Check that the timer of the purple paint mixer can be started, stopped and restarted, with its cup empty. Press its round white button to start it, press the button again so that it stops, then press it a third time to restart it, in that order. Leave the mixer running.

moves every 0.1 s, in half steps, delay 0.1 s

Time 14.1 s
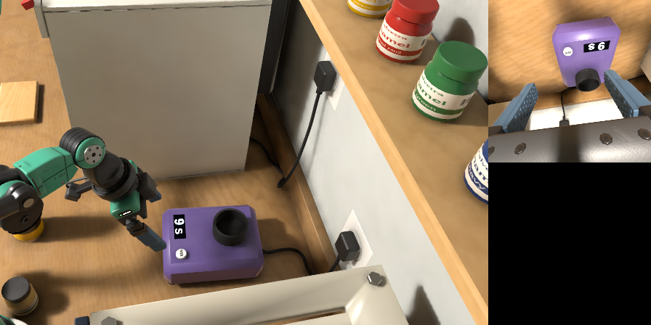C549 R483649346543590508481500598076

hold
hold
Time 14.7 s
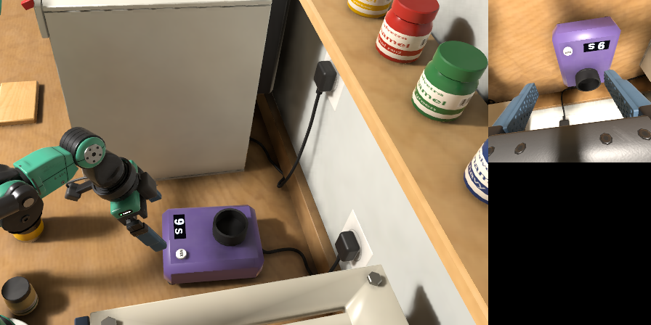C549 R483649346543590508481500598076

hold
hold
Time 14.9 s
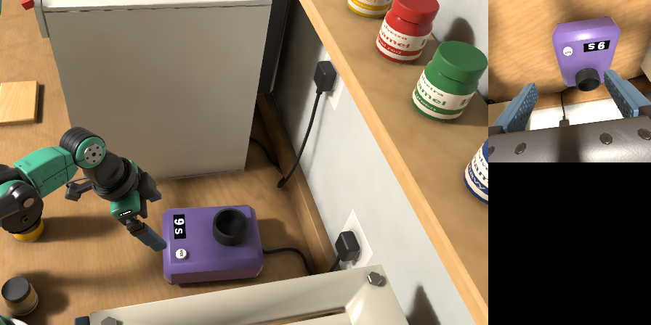C549 R483649346543590508481500598076

hold
hold
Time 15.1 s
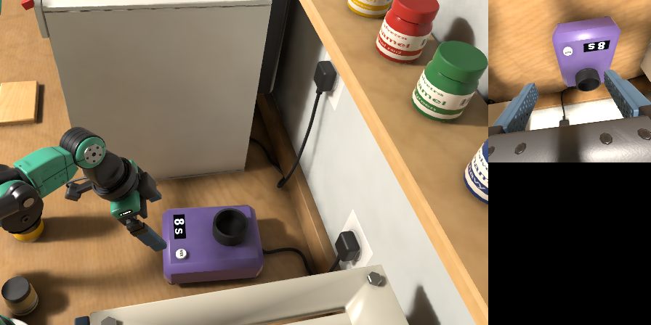C549 R483649346543590508481500598076

hold
hold
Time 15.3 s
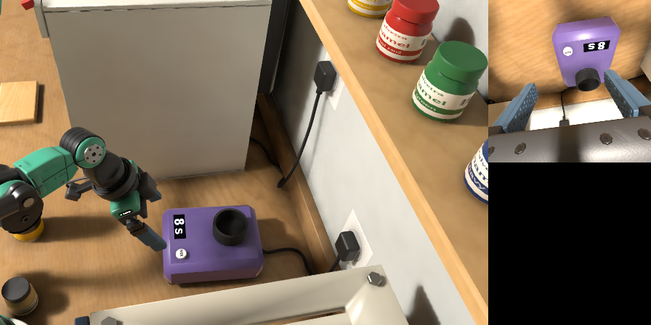C549 R483649346543590508481500598076

hold
hold
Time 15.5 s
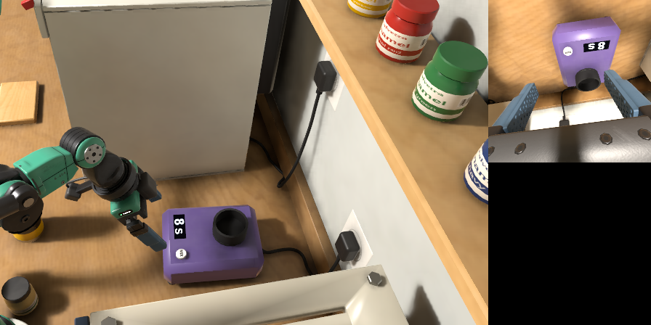C549 R483649346543590508481500598076

hold
hold
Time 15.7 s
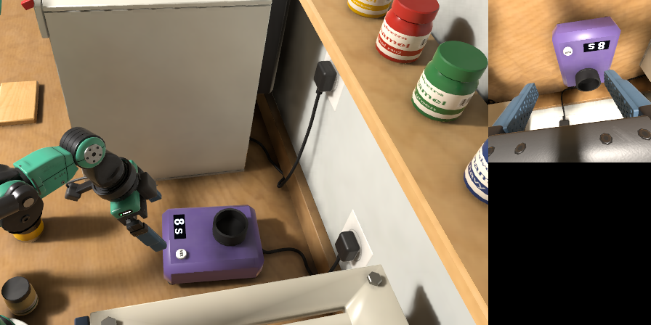C549 R483649346543590508481500598076

hold
hold
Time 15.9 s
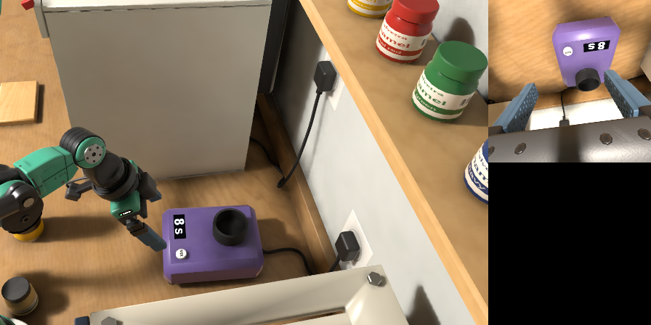C549 R483649346543590508481500598076

hold
hold
